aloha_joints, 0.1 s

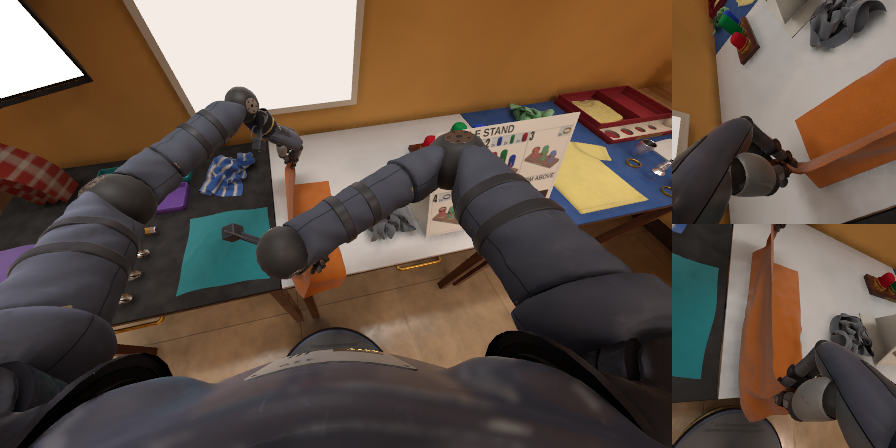R joints 79 2 -100 121 59 -103 142, 316 67 895, -20 15 -97, 90 -36 -24, 0, tips 13 45 124, 22 50 125, 4 51 127, -13 47 121, -27 49 109. L joints 70 24 -68 61 82 -67 -47, 661 114 895, 9 18 -98, -26 96 15, 0, tips 15 -52 121, 23 -55 127, 5 -39 121, -12 -47 122, -28 -49 109. Torso joints 696. Base. Head -3 58. Camera 119 -3 1393, 53 -3 -85, -5 -100 0
[1.220, 0.411, -1.188, 1.071, 1.436, -1.171, -0.821, 0.00, 0.015, -0.052, 0.121, 0.023, -0.055, 0.127, 0.005, -0.039, 0.121, -0.012, -0.047, 0.122, -0.028, -0.049, 0.109, 1.387, 0.027, -1.752, 2.103, 1.027, -1.794, 2.484, 0.00, 0.013, 0.045, 0.124, 0.022, 0.050, 0.125, 0.004, 0.051, 0.127, -0.013, 0.047, 0.121, -0.027, 0.049, 0.109, 0.696, 0.000, 0.000, 0.000, -0.054, 1.012]

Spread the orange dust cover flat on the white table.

[1.226, 0.353, -1.222, 1.038, 1.384, -1.156, -0.788, 0.00, 0.021, -0.082, 0.101, 0.018, -0.025, 0.113, 0.006, -0.035, 0.118, -0.012, -0.047, 0.122, -0.027, -0.050, 0.109, 1.366, 0.085, -1.777, 2.140, 0.993, -1.772, 2.513, 0.00, 0.021, 0.084, 0.098, 0.018, 0.024, 0.112, 0.005, 0.035, 0.118, -0.013, 0.047, 0.121, -0.027, 0.049, 0.109, 0.697, 0.000, 0.000, 0.000, -0.053, 1.012]
